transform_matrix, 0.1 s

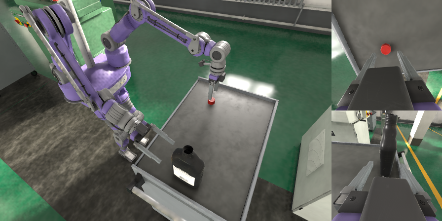R 625 -282 944, 94 -4 -34, -5 -100 0, 80. L 652 146 897, 0 0 -100, -4 -100 0, 63. Camera 835 -537 1542, -39 54 -75, 85 52 -7
right matrix: 0.343 -0.047 0.938 0.625 -0.014 -0.999 -0.044 -0.282 0.939 0.002 -0.344 0.944; gripper: 0.080
left matrix: 0.999 -0.044 0.001 0.652 -0.044 -0.999 0.001 0.146 0.001 -0.001 -1.000 0.897; gripper: 0.063

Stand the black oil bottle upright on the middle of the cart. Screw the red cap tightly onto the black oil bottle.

right matrix: 0.346 -0.047 0.937 0.638 -0.014 -0.999 -0.044 -0.283 0.938 0.002 -0.346 0.944
left matrix: 0.999 -0.044 0.001 0.652 -0.044 -0.999 0.001 0.148 0.001 -0.001 -1.000 0.885
